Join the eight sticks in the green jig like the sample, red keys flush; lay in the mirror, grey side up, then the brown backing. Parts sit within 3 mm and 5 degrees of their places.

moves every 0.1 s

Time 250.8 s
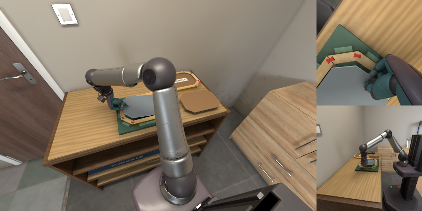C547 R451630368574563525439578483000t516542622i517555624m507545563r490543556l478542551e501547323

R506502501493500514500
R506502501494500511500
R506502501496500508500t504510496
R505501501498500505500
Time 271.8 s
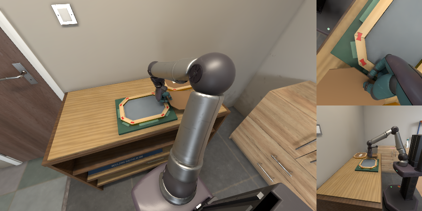C547 R515630384573564524439577481000t515541623i517554624m506544564r490541557l478541552e530538310

R442500495
R442500492500499501500
R443500489t503520491i503479490r500501499
R444501485
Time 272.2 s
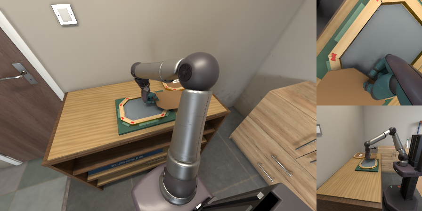C547 R494631382572564525439577481000t515541623i517554624m506545562r490542556l478542551e524540315

R444501483500500500500
R445501482
R448501483e479509514
R455500485
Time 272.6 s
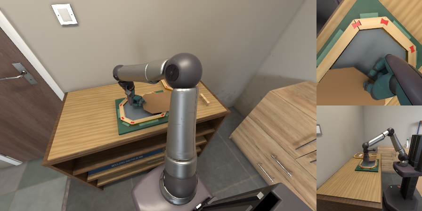C547 R475631376573564525439577481000t516541623i518554625m506545562r490543556l478542551e515543320

R464500488
R474500491
R484500494
R493500496
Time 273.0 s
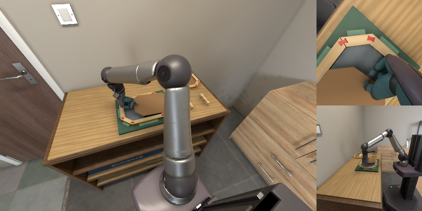C547 R464631373573564525439577481000t516541623i518554625m506545562r490543556l478542551e510545322

hold
R500500499
hold
Rt504519492
hold
hold
R501499500
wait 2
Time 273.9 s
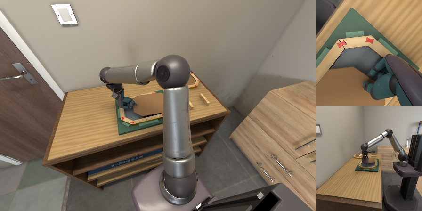C547 R463631373573564525439577481000t517541623i518554625m506545562r490543556l478542551e510545323

R496500498500499501500
R491499496501498502500
R486499494
R485499494
